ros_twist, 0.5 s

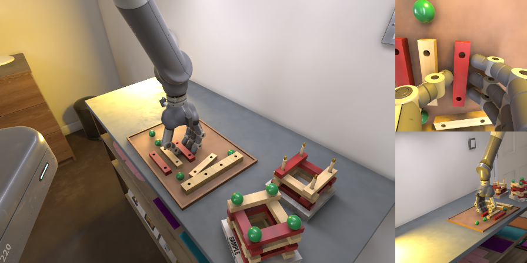R 404 395 30, 0 0 -100, 91 41 0, 25, tips 0 -25 176, 30 23 178, 0 23 178, -30 23 178. Base. Camera 366 -195 531, 12 79 -60, 98 -20 -6

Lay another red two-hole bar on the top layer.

twist: {linear: {x: 0.000, y: 0.000, z: 0.000}, angular: {x: 0.00, y: 0.00, z: 0.00}}
gripper: {position: 0.004}
thumb: {thumb_x: 0.000, thumb_y: 0.013, thumb_z: -0.001}
index: {index_x: 0.000, index_y: -0.010, index_z: 0.000}
middle: {middle_x: 0.000, middle_y: -0.009, middle_z: 0.000}
ring: {ring_x: 0.000, ring_y: -0.009, ring_z: 0.000}
cmd_vel: {linear: {x: 0.000, y: 0.000}, angular: {z: 0.000}}
